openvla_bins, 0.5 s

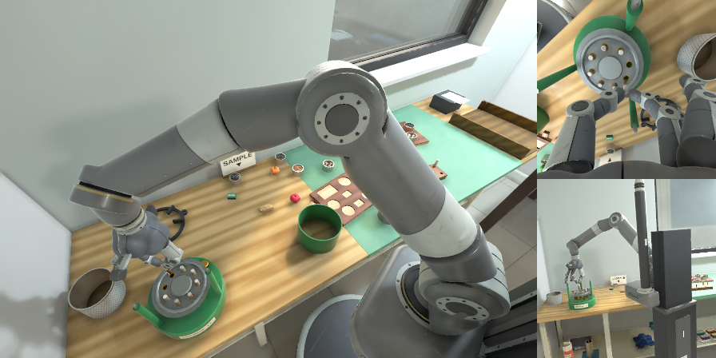R -273 210 618, 2 69 72, -99 -8 11, 4, tips 0 -14 175, 30 95 176, 0 13 178, -30 95 176. Camera 767, -4 -69 -72

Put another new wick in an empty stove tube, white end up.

127 133 131 128 129 127 0 128 128 128 128 128 128 128 128 128 128 128 128
